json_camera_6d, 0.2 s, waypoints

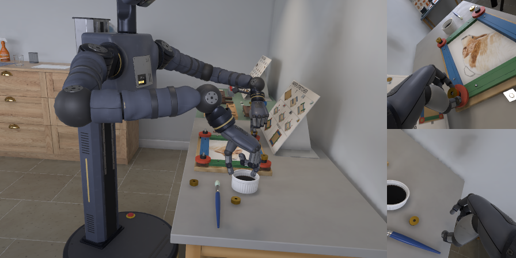R 132 113 845, -4 95 30, 99 7 -10, 28, tips 15 17 124, 15 76 126, 7 43 74, -10 40 66, -21 39 60. L 274 10 1419, -3 95 30, 0 -30 95, 12, tips 20 -27 124, 16 -64 125, 7 -45 63, -10 -43 56, -22 -42 51. Base. Camera 501, 4 -95 -31
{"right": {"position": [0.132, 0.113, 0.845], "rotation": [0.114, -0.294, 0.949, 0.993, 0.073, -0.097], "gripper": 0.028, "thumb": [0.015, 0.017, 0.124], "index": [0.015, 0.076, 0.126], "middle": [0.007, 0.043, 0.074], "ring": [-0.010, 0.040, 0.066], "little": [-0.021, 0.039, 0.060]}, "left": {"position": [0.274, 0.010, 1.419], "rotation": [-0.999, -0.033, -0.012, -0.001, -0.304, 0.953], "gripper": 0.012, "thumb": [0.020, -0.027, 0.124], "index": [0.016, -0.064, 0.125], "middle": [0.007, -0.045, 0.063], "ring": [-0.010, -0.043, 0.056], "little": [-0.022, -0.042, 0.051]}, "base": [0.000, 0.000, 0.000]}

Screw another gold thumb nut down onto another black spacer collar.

{"right": {"position": [0.133, 0.130, 0.875], "rotation": [-0.084, -0.304, 0.949, 0.996, 0.013, 0.093], "gripper": 0.028, "thumb": [0.015, 0.017, 0.124], "index": [0.015, 0.077, 0.125], "middle": [0.007, 0.043, 0.074], "ring": [-0.010, 0.040, 0.065], "little": [-0.021, 0.039, 0.060]}, "left": {"position": [0.279, 0.007, 1.419], "rotation": [-1.000, -0.027, -0.012, -0.003, -0.307, 0.952], "gripper": 0.015, "thumb": [0.018, -0.025, 0.124], "index": [0.016, -0.066, 0.125], "middle": [0.007, -0.045, 0.063], "ring": [-0.011, -0.042, 0.056], "little": [-0.022, -0.042, 0.051]}, "base": [0.000, 0.000, 0.000]}
